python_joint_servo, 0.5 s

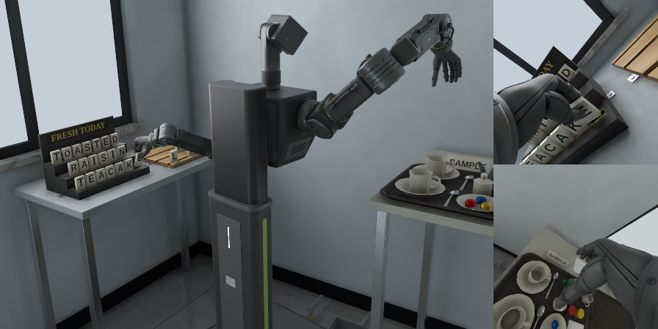R joints 33 131 -11 104 129 -69 3, 360 -439 419, 0 0 -100, 100 0 0, 81, tips 13 -10 103, 18 89 104, 3 90 105, -11 90 102, -24 88 86. L joints 31 22 130 129 9 -74 -58, -80 624 68, -19 44 -88, 10 -88 -47, 5, tips 12 -28 104, 20 -46 105, 6 -47 105, -8 -35 47, -18 -35 43. Torso joints 677. Base. Camera -1222 -1163 713, 67 67 -32, 70 -71 -3
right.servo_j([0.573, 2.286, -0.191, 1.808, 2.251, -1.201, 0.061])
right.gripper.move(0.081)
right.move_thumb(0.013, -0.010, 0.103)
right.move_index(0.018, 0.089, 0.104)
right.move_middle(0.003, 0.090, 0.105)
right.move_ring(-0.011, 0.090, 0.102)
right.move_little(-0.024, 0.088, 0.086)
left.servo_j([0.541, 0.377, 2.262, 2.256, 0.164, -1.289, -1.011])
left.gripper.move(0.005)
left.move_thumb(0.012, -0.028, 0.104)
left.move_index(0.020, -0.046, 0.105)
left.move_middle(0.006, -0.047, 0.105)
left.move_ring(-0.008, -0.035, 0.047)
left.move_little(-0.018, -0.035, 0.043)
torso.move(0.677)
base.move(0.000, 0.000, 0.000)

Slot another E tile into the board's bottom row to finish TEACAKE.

left.servo_j([0.572, 0.396, 2.240, 2.226, 0.109, -1.223, -0.980])
left.gripper.move(0.000)
left.move_thumb(0.015, -0.044, 0.098)
left.move_index(0.019, -0.039, 0.103)
left.move_middle(0.005, -0.041, 0.103)
left.move_little(-0.018, -0.035, 0.042)
